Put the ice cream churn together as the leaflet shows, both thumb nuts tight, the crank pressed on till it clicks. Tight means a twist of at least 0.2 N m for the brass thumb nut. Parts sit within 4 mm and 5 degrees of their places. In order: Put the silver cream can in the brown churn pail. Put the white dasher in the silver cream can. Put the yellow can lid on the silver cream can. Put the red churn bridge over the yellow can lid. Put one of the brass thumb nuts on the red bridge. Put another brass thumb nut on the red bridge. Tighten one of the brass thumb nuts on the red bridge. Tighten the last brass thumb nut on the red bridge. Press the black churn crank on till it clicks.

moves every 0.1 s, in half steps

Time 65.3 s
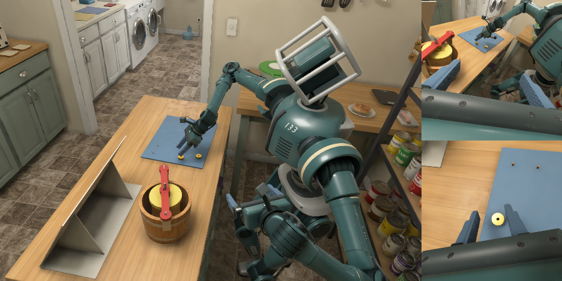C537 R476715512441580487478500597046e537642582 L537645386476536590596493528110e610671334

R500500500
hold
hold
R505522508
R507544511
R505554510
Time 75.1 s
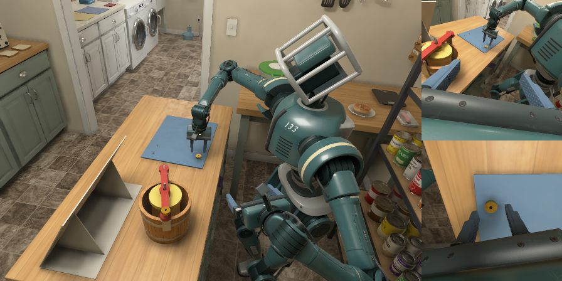C537 R499717515500600500400500498048e532639579 L537645386476536590596493528110e610671335

hold
R503522506
R505546510500502500500
R505556508
R502548504
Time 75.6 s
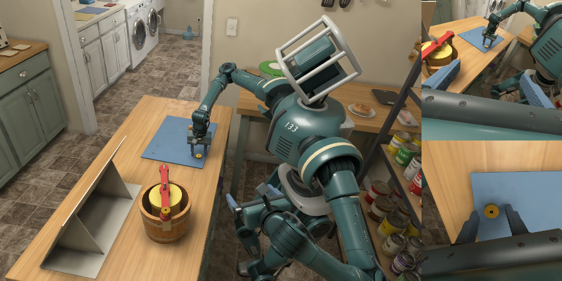C537 R500726517500600500400500499048e532642579 L537645386476536590596493528110e610671335

R500528500
hold
hold
R500500500500500500460
R500500500500500500460
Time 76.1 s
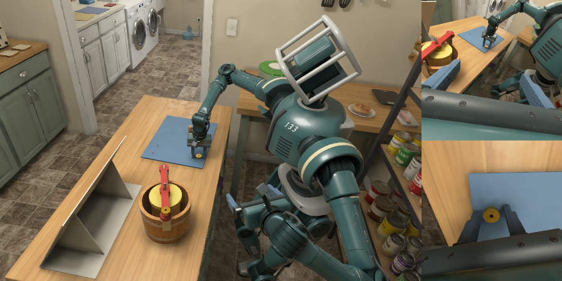C537 R500728517500600500400500499038e531643578 L537645386476536590596493528110e610671335

R500500500500500500460
R500500500500500500466
hold
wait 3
Le494510501
Re498494500 Le481526508
